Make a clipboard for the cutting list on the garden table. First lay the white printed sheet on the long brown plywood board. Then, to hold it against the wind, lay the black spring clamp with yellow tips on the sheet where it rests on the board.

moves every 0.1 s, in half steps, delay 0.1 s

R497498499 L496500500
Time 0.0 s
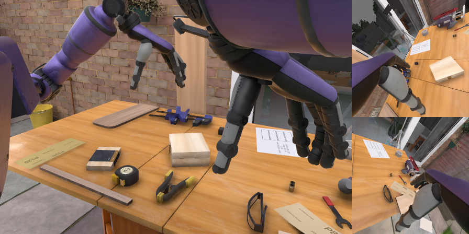C519 R550563366500600500595500530168t526482716i537682718m507683719r478684713l451681680e554497240 L486560517500600500405500469168t526519716i537318718m507317719r478316713l451319680e362564519

R497494499 L496496497
R497484499e512528506 L496484497e495458504
R496472497e513532509 L495470498e495450503
R495462498e511520508 L495460498e490438503
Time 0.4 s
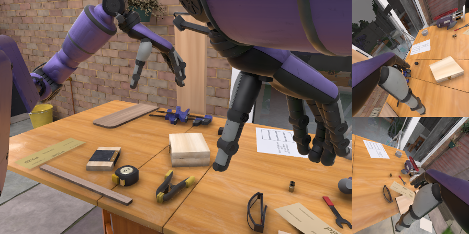C519 R550561366500600500596500530168t526482716i537682718m507683719r478684713l451681680e554498240 L486558517500600500405500470168t526519716i537318718m507317719r478316713l451319680e362564519

R496456500499500498500e506510508 L495454498501500497500e487428502
R496448502e504506509 L496448497e486418503
R497450499e503502507 L496448497e486416503
R497452499e502496504 L496452497e487420502
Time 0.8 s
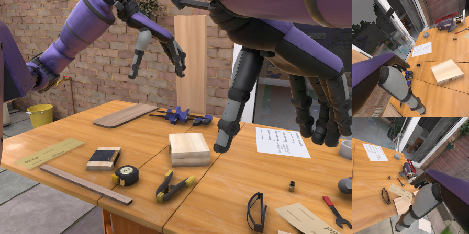C519 R549550366501600500595499530168t526481716i537682718m507683719r478684713l451681680e555498242 L485547517500600500405500470168t526519716i537318718m507317719r478316713l451319680e361553519

R497458499e501492502 L496456497e489428501
R498456501500500500500e499490503 L497456499e489426501
R497456499e499490503 L496454500e489424501
R497454499e499488503 L495454498e487422502
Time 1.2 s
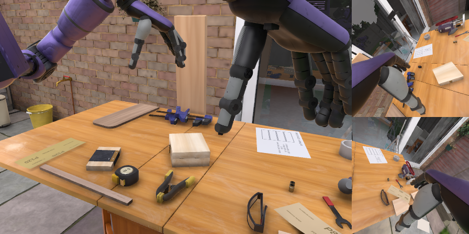C519 R550541366501600500595499530168t526481716i537682718m507683719r478684713l451681680e554493243 L486537517500600500405500470168t526519716i537318718m507317719r478316713l451319680e359541519

R496462500e499490503 L494462496e489432501
R496464500e499492503 L496464497e489430501
R498462501e501492502 L496464497e489428501
R499458498e499490503 L494460496e487420502
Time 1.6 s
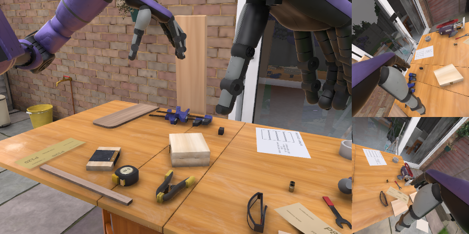C519 R549532366501600500595499530168t526481716i537682718m507683719r478684713l451681680e553488244 L486529517500600500405500469168t526519716i537318718m507317719r478316713l451319680e358532519

R496462497e499492503 L494460496e487426502
R497468499e501496502 L495466498e489430501
R498464501e499492503 L496466497500500500500e489426501
R498456501e498490505 L496460495e489420501
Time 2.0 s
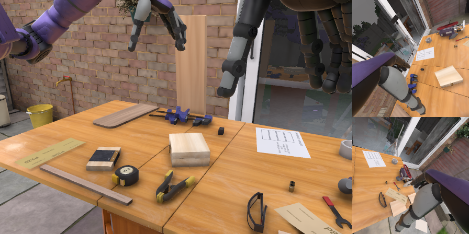C519 R550525366501600500595499530168t526481716i537682718m507683719r478684713l451681680e552484244 L486521517500600500405500469168t526519716i537318718m507317719r478316713l451319680e357523519

R497452499e499492507 L494452496e486412503
R496462497e499500507 L492462497e489428501
R496470500500500500500e499504507 L493472499e496446500
R496476502e499508507 L496478500e497456499
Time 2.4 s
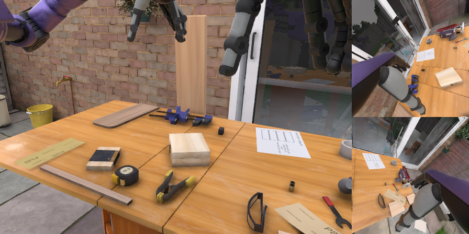C519 R550516365501600500595499530168t526481716i537682718m507683719r478684713l451681680e552480246 L485512516499600500405499469168t526519716i537318718m507317719r478316713l451319680e355511518

R496484502e500520509 L495486498500502500500e496452502
R497494499e500528509 Le493456503
Re502526504
hold
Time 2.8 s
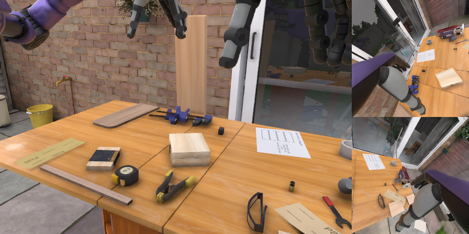C519 R550514366500600500595500530168t526481716i537682718m507683719r478684713l451681680e552481248 L486510517499600500405499470168t526519716i537318718m507317719r478316713l451319680e356509518

hold
hold
L506510495500498500500t500496501i500505501m500505500r500505500l500503502e504472505
L522524494500496500500t500489501i500512501m500512500r500512500l500509505e522488505
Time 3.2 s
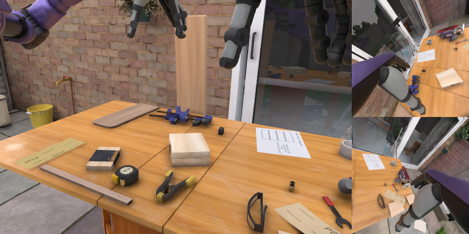C519 R550513366501600500596499530168t526481716i537682718m507683719r478684713l451681680e552482248 L486510517500600500405500469168t526518716i537318718m507317719r478316713l451319680e356508518

L529528495500496500500t500488501i500514500m500512500r500512500e542504504
L531524496501496497500t500487500i500511500m500512500r500512500l501508504e544516503
L539528494500494496500t500488500i500512500m500512500r500512500l501509504e542502504
L559536489499492494500t500488500i500512500m500512500r500512500l500509504e565526502
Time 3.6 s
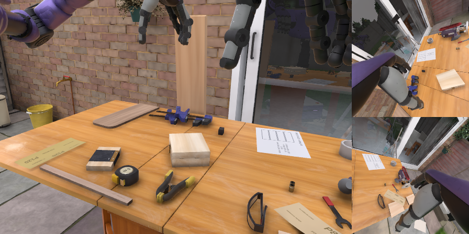C519 R550513366501600500596499530168t526481716i537682718m507683719r478684713l451681680e552482248 L494516516497600500406497466141t527502718i537336719m507334719r478333713l452330686e360507519

L579546484501492493500t500487500i500511500m500512500r500512500l500510504
L589558481502490495500t500488500i500512500m500512500r500512500l500511503
L589560481502490495500t500489500i500512500m500512500r500512500l500511502
L588558480502490495500t500490500i500512500m500512500r500512500l500512500
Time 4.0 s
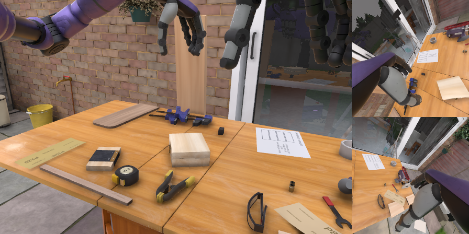C519 R550514366501600500596499530168t526481716i537682718m507683719r478684713l451681680e552482248 L511527513497600499409497459108t527486718i537353719m507350719r478350713l452346691e375514519

L588556480503490492500t500490500i500512500m500512500r500512500l500511500
L589560481504490494500t500490500i500512500m500512500r500512500l500511500
L589560481504490494500t500491500i500505500m500512500r500511500l500511500
L591560480502490495500t500491500i500505500m500505500r500505500l500504500
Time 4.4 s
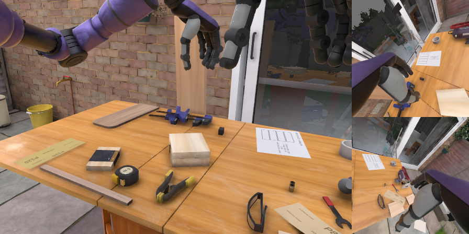C519 R550513366501600500596499530168t526481716i537682718m507683719r478684713l451681680e552482248 L530540511498600499413497452079t527473718i537368719m507366719r478366713l452361691e394525515

L589558481504490494500t500502500i500502500m500499500r500503500l500504500
L589558481504490494500t500496499i500507499m500502499
L589558481503490492500t500497500i500501500m500503500
L589558481503490492500t500493500i500502500m500502500
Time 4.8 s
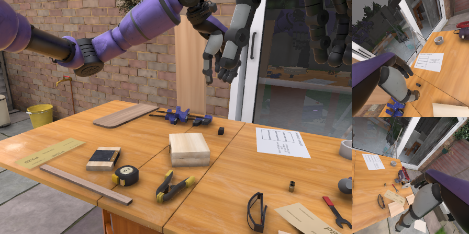C519 R550513366501600500596499530168t526481716i537682718m507683719r478684713l451681680e552482248 L550553508497600498417497445069t527467717i536374719m507371719r478370713l452367691e412532508

L589560481505488493500t500486498i500506499m500503499
L590558483505488493500t500498500i500501500m500501500
L589558481505490493500t500504501i500497501m500499501e577524447
L587560482505490493500i500495501e576520445
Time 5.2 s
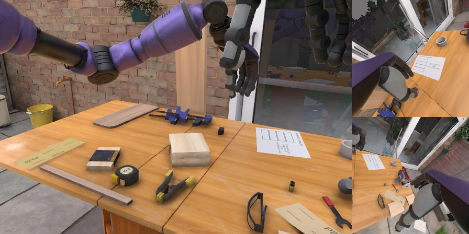C519 R550513366501600500596499530168t526481716i537682718m507683719r478684713l451681680e552482248 L570566505497600498422496438059t527459717i536376719m507373719r478371713l452367691e429538499

L587558482505488491500e576526436
L585562483505490491500t500501500e574532428
L581566483506492490500
L570568484506492490500
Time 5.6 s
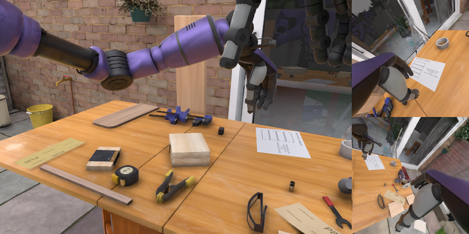C519 R550513366501600500596499530168t526481716i537682718m507683719r478684713l451681680e552482248 L589580502497600497426496433066t527464718i536372720m507372720r478371713l452367691e445541488

L560566486506492490500
L550562489
L539558490
L528550493505498491500
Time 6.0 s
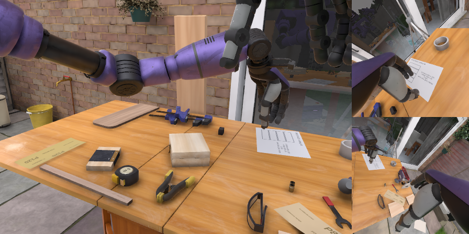C519 R550513366501600500596499530168t526481716i537682718m507683719r478684713l451681680e552482248 L602595500497600498429496430066t527464718i536372720m507372720r478371713l452367691e456543477

L520542495
L513532496
L509522496
L504510498
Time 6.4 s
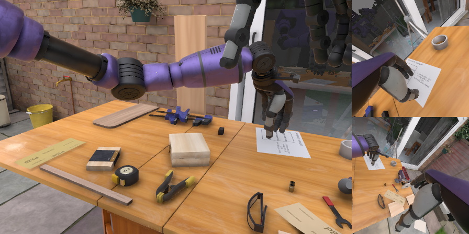C519 R550513366501600500596499530168t526481716i537682718m507683719r478684713l451681680e552482248 L607603499499600499429498429066t527464718i536372720m507372720r478371713l452367691e459545473

L499502498
hold
hold
hold
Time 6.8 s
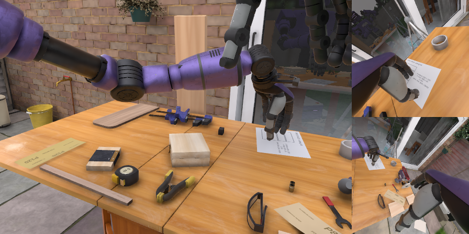C519 R550513366500600500595500530168t526481716i537682718m507683719r478684713l451681680e552482248 L608605499501600500429500429066t527464718i536372720m507372720r478371713l452367691e458547472

hold
L497494499
hold
L497494499
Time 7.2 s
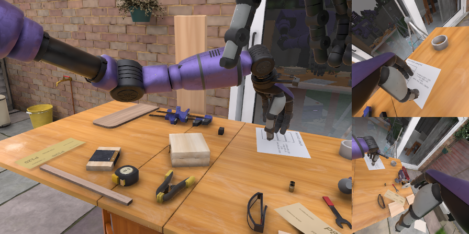C519 R550513366500600500595500530168t526481716i537682718m507683719r478684713l451681680e552482248 L608604499501600500429500429066t527464718i536372720m507372720r478371713l452367691e458547472

hold
hold
L497498499
L499502498503500501500
